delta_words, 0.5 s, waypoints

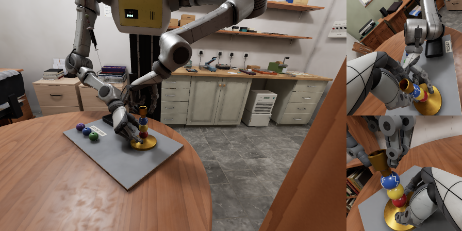R -103 349 527, 75 66 -4, -8 3 -100, 27, tips 14 21 134, 17 80 136, 7 47 72, -11 45 64. L -94 232 525, 1 100 -1, 100 -1 -3, 36, tips 14 -25 134, 25 -77 136, 7 -77 135, -11 -44 71. Base. Camera 392, 3 43 90, 100 -6 0

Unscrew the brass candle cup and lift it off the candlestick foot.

R down 7 away 1 tipaway 0 close 4t500503500i499497500m500500504r500500503 L left 3 up 2 away 1 tipaway 1 cw 57 open 1t500499500i501499500m500499500r500500500 B500500500
